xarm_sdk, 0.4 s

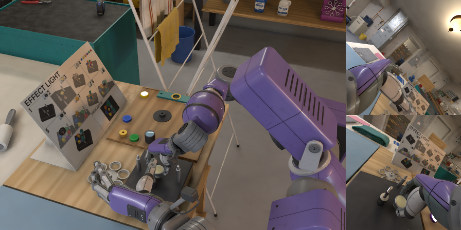R 525 -27 87, 5 1 -100, 94 -34 4, 33, tips 15 22 124, 24 71 126, 6 68 125, -10 43 56. L 482 253 404, 47 -88 -8, -88 -47 -4, 96, tips 15 12 123, 21 -106 124, 4 -106 125, -13 -107 122. Base. Camera 210 722 986, 26 -72 -64, -94 -33 -1
right.set_servo_cartesian([525.1, -26.9, 87.3, 177.7, -1.3, 69.9])
right.set_gripper_position(291)
right.move_thumb(15.3, 21.8, 124.3)
right.move_index(23.8, 71.2, 125.7)
right.move_middle(5.8, 68.2, 125.5)
right.move_ring(-10.1, 43.0, 55.9)
left.set_servo_cartesian([481.8, 252.6, 404.3, -156.4, -84.9, -85.5])
left.set_gripper_position(850)
left.move_thumb(15.0, 12.0, 123.1)
left.move_index(21.1, -105.6, 124.2)
left.move_middle(4.0, -106.2, 125.3)
left.move_ring(-12.6, -106.9, 121.5)
base.move(0.0, 0.0, 0.0)

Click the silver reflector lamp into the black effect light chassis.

right.set_servo_cartesian([524.3, -27.3, 106.0, 177.8, -1.3, 69.9])
right.set_gripper_position(446)
right.move_thumb(15.2, 13.4, 124.3)
right.move_index(23.9, 78.2, 125.7)
right.move_middle(5.8, 78.1, 125.3)
right.move_ring(-10.1, 40.9, 61.6)
left.set_servo_cartesian([481.7, 252.6, 404.2, -156.2, -84.9, -85.7])
base.move(0.0, 0.1, 0.0)
